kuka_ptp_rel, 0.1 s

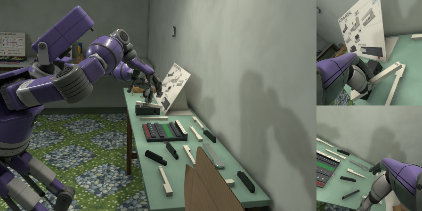R joints 140 34 -74 103 -105 98 -114, 537 -79 1124, 0 0 -100, 100 0 0, 96, tips 15 -12 123, 24 105 124, 6 106 125, -10 40 66. L joints 112 67 -78 105 50 -101 99, 530 405 920, 1 0 -100, -40 -92 0, 8, tips 15 -33 124, 23 -56 126, 6 -57 125, -10 -42 56. Torso joints 352. Base. Camera 610 -1132 1415, -1 95 -32, 100 3 5

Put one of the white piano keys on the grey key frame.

R: PTP_REL {A1 -0.01, A2 0.07, A3 0.02, A4 -0.01, A5 0.01, A6 -0.02, A7 -0.06}
L: PTP_REL {A1 2.93, A2 -6.55, A3 -3.27, A4 -4.94, A5 2.70, A6 -4.12, A7 7.45}
L: GRIP(0.0)
